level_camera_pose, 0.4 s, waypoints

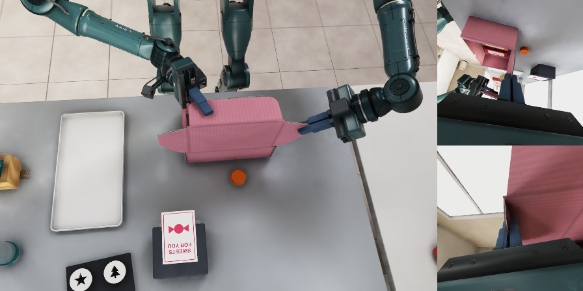R 7 641 346, 50 -18 -85, 2 98 -19, 2. L 229 679 331, -77 64 -7, 9 0 -100, 2. Base. Camera 1635, 5 92 39, 100 -5 0
R502660337550482415502598481002 L557670333423564493509500400002 B500500500

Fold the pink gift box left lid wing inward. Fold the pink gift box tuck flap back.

R502660336549481415503598480030 L557670333423564494508501400003
